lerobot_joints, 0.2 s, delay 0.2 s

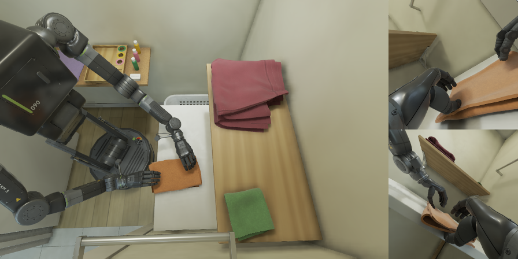R joints 29 29 -87 68 -101 -52 152, 475 -69 24, 75 40 -53, 47 25 85, 50, tips 15 14 124, 21 79 126, 4 80 125, -13 80 122, -28 82 109. L joints 30 7 -26 44 122 -31 -112, 601 39 37, 49 -47 -74, -53 51 -67, 34, tips 15 -22 125, 21 -71 125, 4 -71 125, -13 -72 122, -28 -73 109. Torso joints 384. Base. Camera 692 -132 987, -13 37 -92, 92 38 3
{"right_j1.pos": 29.0, "right_j2.pos": 28.7, "right_j3.pos": -86.7, "right_j4.pos": 68.3, "right_j5.pos": -101.2, "right_j6.pos": -52.4, "right_j7.pos": 152.5, "right_grip.pos": 52, "right_thumb_x.pos": 14.9, "right_thumb_y.pos": 14.3, "right_thumb_z.pos": 124.3, "right_index_x.pos": 21.0, "right_index_y.pos": 79.3, "right_index_z.pos": 125.7, "right_middle_x.pos": 4.2, "right_middle_y.pos": 79.6, "right_middle_z.pos": 125.1, "right_ring_x.pos": -12.8, "right_ring_y.pos": 80.2, "right_ring_z.pos": 122.0, "right_little_x.pos": -28.1, "right_little_y.pos": 82.0, "right_little_z.pos": 109.4, "left_j1.pos": 30.0, "left_j2.pos": 6.6, "left_j3.pos": -25.7, "left_j4.pos": 43.7, "left_j5.pos": 122.2, "left_j6.pos": -30.9, "left_j7.pos": -111.6, "left_grip.pos": 35, "left_thumb_x.pos": 15.1, "left_thumb_y.pos": -22.4, "left_thumb_z.pos": 124.6, "left_index_x.pos": 21.1, "left_index_y.pos": -71.4, "left_index_z.pos": 125.1, "left_middle_x.pos": 4.0, "left_middle_y.pos": -71.2, "left_middle_z.pos": 125.2, "left_ring_x.pos": -12.7, "left_ring_y.pos": -71.8, "left_ring_z.pos": 121.7, "left_little_x.pos": -27.8, "left_little_y.pos": -73.4, "left_little_z.pos": 109.3, "t1.pos": 384.4, "forward.pos": 0.0, "left.pos": 0.0, "turn_left.pos": 0.0}

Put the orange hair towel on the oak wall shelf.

{"right_j1.pos": 29.1, "right_j2.pos": 30.0, "right_j3.pos": -86.0, "right_j4.pos": 71.4, "right_j5.pos": -100.1, "right_j6.pos": -51.2, "right_j7.pos": 150.6, "right_grip.pos": 52, "right_thumb_x.pos": 15.1, "right_thumb_y.pos": 13.9, "right_thumb_z.pos": 124.4, "right_index_x.pos": 21.1, "right_index_y.pos": 78.9, "right_index_z.pos": 125.7, "right_middle_x.pos": 4.2, "right_middle_y.pos": 79.4, "right_middle_z.pos": 125.1, "right_ring_x.pos": -12.8, "right_ring_y.pos": 79.9, "right_ring_z.pos": 121.9, "right_little_x.pos": -27.1, "right_little_y.pos": 82.0, "right_little_z.pos": 109.4, "left_j1.pos": 30.0, "left_j2.pos": 6.3, "left_j3.pos": -25.4, "left_j4.pos": 43.1, "left_j5.pos": 122.4, "left_j6.pos": -31.1, "left_j7.pos": -112.3, "left_grip.pos": 43, "left_thumb_x.pos": 15.1, "left_thumb_y.pos": -15.5, "left_thumb_z.pos": 124.9, "left_index_x.pos": 21.1, "left_index_y.pos": -71.2, "left_index_z.pos": 125.0, "left_middle_x.pos": 4.1, "left_middle_y.pos": -71.3, "left_middle_z.pos": 125.2, "left_ring_x.pos": -12.8, "left_ring_y.pos": -71.9, "left_ring_z.pos": 121.7, "left_little_x.pos": -28.1, "left_little_y.pos": -73.5, "left_little_z.pos": 109.2, "t1.pos": 384.3, "forward.pos": 0.2, "left.pos": -0.1, "turn_left.pos": 0.0}
